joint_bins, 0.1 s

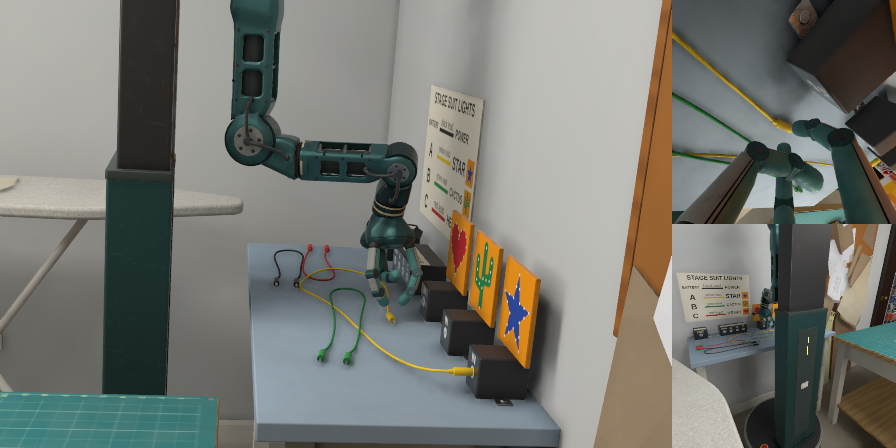R joints 16 -7 100 18 -100 67, 328 -84 39, 6 -35 -93, 15 -92 36, 30, tips 0 30 106, 17 10 153, -17 10 153. Torso joints 812. Base. Camera -56 -1554 491, 18 96 -21, 98 -17 7

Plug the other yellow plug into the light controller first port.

127 128 125 129 133 135 51 128 128 128 128 128 128 128 128 128 128 128 128 128
